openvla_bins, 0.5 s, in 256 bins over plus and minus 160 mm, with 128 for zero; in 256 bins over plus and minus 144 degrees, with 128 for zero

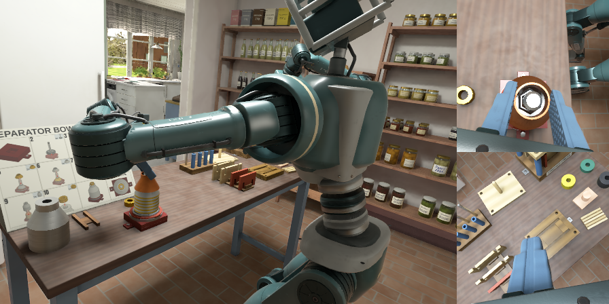R 204 -225 1217, -28 61 74, 93 0 36, 0. L -231 58 841, 36 73 58, 61 29 -74, 36. Base. Camera 470, 10 -95 -28

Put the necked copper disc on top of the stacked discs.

128 128 128 128 128 128 8 127 135 130 128 128 128 71 128 128 128
